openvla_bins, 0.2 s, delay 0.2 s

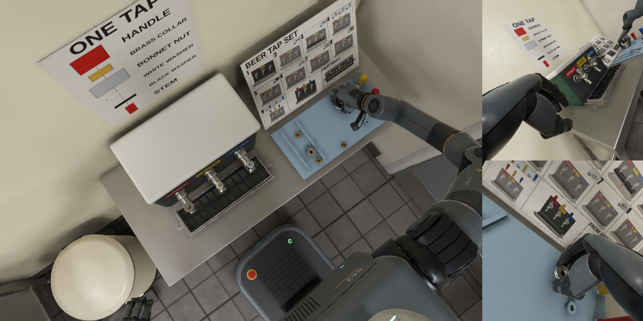R 345 -195 1345, 0 19 98, -58 -80 15, 23, tips 17 26 123, 25 66 125, 6 66 124, -13 42 57. L -261 413 1070, 6 -36 93, -6 93 36, 22, tips 17 -27 123, 25 -66 124, 6 -66 125, -14 -66 121. Base. Camera 2107, 0 -19 -98

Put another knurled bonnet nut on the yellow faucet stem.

128 126 118 128 128 128 21 128 128 128 128 128 128 128 128 128 128 128 128 128 128 128 128 128 128 59 128 128 128 128 128 128 128 128 128 128 128 128 128 128 128
